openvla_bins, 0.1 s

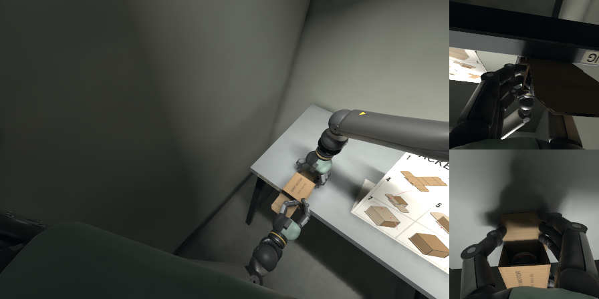R 356 112 770, 1 63 77, 73 53 -44, 55, tips 0 -40 144, 23 31 147, 0 33 146, -23 33 146. L 283 203 674, 68 -58 46, -73 -50 46, 0, tips 0 8 143, 23 -5 146, 0 -7 145, -23 2 143. Base. Camera 687, 0 -63 -78

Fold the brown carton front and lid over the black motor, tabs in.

128 128 128 128 128 128 82 128 123 129 128 132 128 128 132 128 128 132 128 128 128 128 128 128 128 0 128 128 128 128 127 128 128 127 128 128 127 128 128 128 128
